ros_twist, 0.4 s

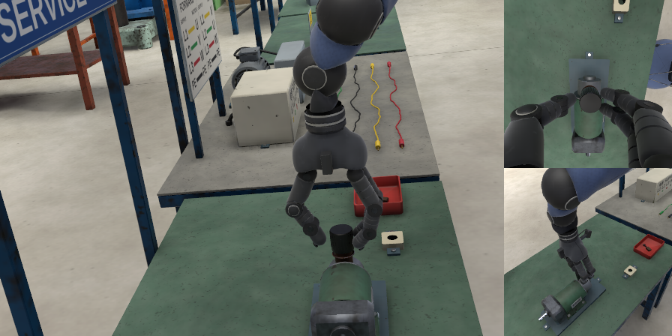R 812 43 146, -1 0 -100, -100 4 1, 41, tips 0 -32 176, 15 31 178, -15 32 178. Base. Camera 733 1033 667, 19 -91 -37, -98 -14 -14

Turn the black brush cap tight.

twist: {linear: {x: -0.003, y: 0.005, z: -0.001}, angular: {x: 0.00, y: 0.00, z: 1.99}}
gripper: {position: 0.041}
thumb: {thumb_x: 0.000, thumb_y: 0.000, thumb_z: 0.000}
index: {index_x: 0.000, index_y: 0.000, index_z: 0.000}
middle: {middle_x: 0.000, middle_y: 0.000, middle_z: 0.000}
cmd_vel: {linear: {x: 0.000, y: 0.000}, angular: {z: 0.000}}
